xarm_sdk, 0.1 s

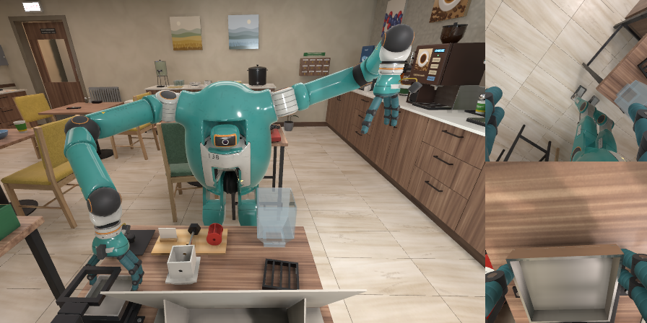R 553 -275 48, 17 -4 -99, 2 100 -3, 105, tips 0 -62 146, 12 60 147, -12 60 147. L 283 494 404, 0 0 -100, 58 -82 0, 126, tips 0 75 145, 12 -74 147, -12 -74 147. Base. Camera 999 91 601, -91 -3 -41, -2 100 -2
right.set_servo_cartesian([553.0, -275.2, 48.4, -178.1, 9.6, 179.2])
right.set_gripper_position(705)
right.move_thumb(0.0, -62.1, 145.8)
right.move_index(11.5, 59.6, 146.9)
right.move_middle(-11.5, 59.6, 147.0)
left.set_servo_cartesian([283.0, 493.7, 404.1, 180.0, -0.1, 35.1])
left.set_gripper_position(850)
left.move_thumb(0.0, 75.1, 145.4)
left.move_index(11.5, -74.0, 146.6)
left.move_middle(-11.5, -74.0, 146.6)
base.move(0.0, 0.0, 0.0)

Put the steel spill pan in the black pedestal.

right.set_servo_cartesian([555.2, -274.4, 47.7, -178.1, 10.1, 179.1])
right.set_gripper_position(603)
right.move_thumb(0.0, -42.9, 147.7)
right.move_index(11.5, 44.6, 148.7)
right.move_middle(-11.5, 44.3, 148.2)
left.set_servo_cartesian([282.5, 493.7, 404.2, 179.9, -0.1, 35.1])
